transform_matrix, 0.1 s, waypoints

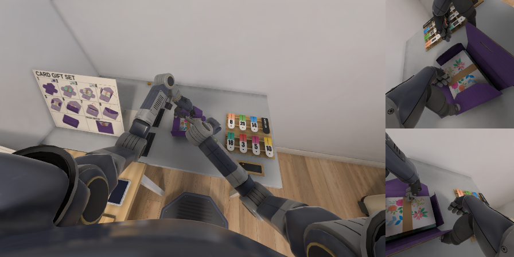R 465 9 65, 15 11 -98, 85 -52 7, 61, tips 15 9 125, 21 84 125, 4 85 125, -12 86 121, -27 87 109. L 551 148 42, -4 22 -98, -18 96 22, 61, tips 15 -9 124, 21 -85 126, 3 -85 126, -12 -86 122, -27 -87 109. Base. Head 10 57. Camera 100 13 644, 53 9 -84, 17 -98 0
right matrix: 0.508 0.848 0.150 0.465 0.844 -0.525 0.110 0.009 0.173 0.071 -0.982 0.065; gripper: 0.061; thumb: 0.015 0.009 0.125; index: 0.021 0.084 0.125; middle: 0.004 0.085 0.125; ring: -0.012 0.086 0.121; little: -0.027 0.087 0.109
left matrix: -0.983 -0.178 -0.037 0.551 -0.182 0.959 0.216 0.148 -0.003 0.219 -0.976 0.042; gripper: 0.061; thumb: 0.015 -0.009 0.124; index: 0.021 -0.085 0.126; middle: 0.003 -0.085 0.126; ring: -0.012 -0.086 0.122; little: -0.027 -0.087 0.109
base: 0.000 0.000 0.000
head: 0.175 0.996

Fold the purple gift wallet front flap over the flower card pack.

right matrix: 0.491 0.868 0.080 0.473 0.856 -0.497 0.144 0.011 0.164 -0.002 -0.986 0.065; thumb: 0.015 0.010 0.125; index: 0.020 0.084 0.125; middle: 0.004 0.084 0.126; little: -0.027 0.088 0.110
left matrix: -0.983 -0.179 -0.042 0.551 -0.184 0.955 0.234 0.149 -0.002 0.237 -0.971 0.034; gripper: 0.063; thumb: 0.014 -0.009 0.124; index: 0.021 -0.090 0.126; middle: 0.004 -0.085 0.126
base: 0.000 0.000 -0.001
head: 0.171 0.994
